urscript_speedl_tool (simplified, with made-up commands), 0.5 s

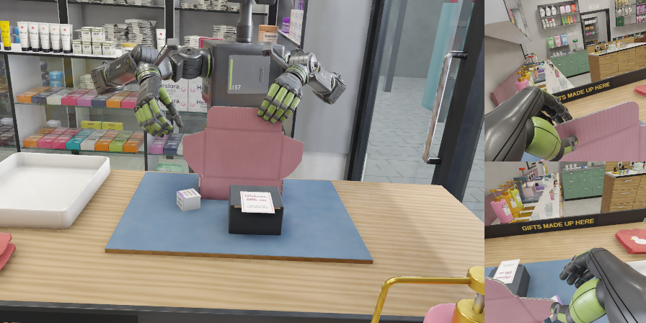R -153 286 987, 62 75 -22, -33 -1 -94, 36, tips 15 21 124, 21 72 125, 4 72 125, -12 73 122, -27 75 109. L 65 248 989, -50 78 -36, -2 41 91, 20, tips 15 -30 124, 21 -64 125, 4 -64 125, -13 -62 122, -28 -66 110. Base. Camera 1357, 2 35 94, 100 -6 0

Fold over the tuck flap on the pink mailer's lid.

right: speedl(in_tool([0.000, 0.000, 0.000, 0.00, 0.00, 0.00]), a=5)
right: rq_move(158)
right: set_thumb([0.000, 0.000, 0.000])
right: set_index([0.000, 0.000, 0.000])
right: set_middle([0.000, 0.000, 0.000])
right: set_ring([0.000, 0.000, 0.000])
right: set_little([0.000, 0.000, 0.000])
left: speedl(in_tool([0.000, 0.000, 0.000, 0.00, 0.00, 0.00]), a=5)
left: rq_move(242)
left: set_thumb([-0.001, -0.012, 0.000])
left: set_index([0.000, 0.013, 0.000])
left: set_middle([0.000, 0.012, 0.000])
left: set_ring([0.000, 0.017, 0.000])
left: set_little([0.001, 0.019, -0.002])
set_base([0.000, 0.000, 0.000])
